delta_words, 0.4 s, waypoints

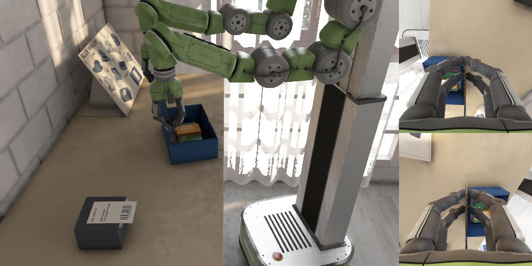R -169 565 1226, 2 100 1, 98 -2 22, 0, tips 19 -5 146, 18 9 146, -18 8 147, -18 -7 146. L -99 565 913, 2 100 0, -98 2 -21, 0, tips 19 4 146, 18 -8 146, -18 -8 147, -18 7 147. Base. Camera 754, -1 55 84, 100 2 0

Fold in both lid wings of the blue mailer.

R right 1 down 4 near 6 tipaway 0t500528481i500461473m500460472r500539472 L left 2 down 3 away 6 tipaway 0t498473482i500537474m500541470r500459471 B500500500
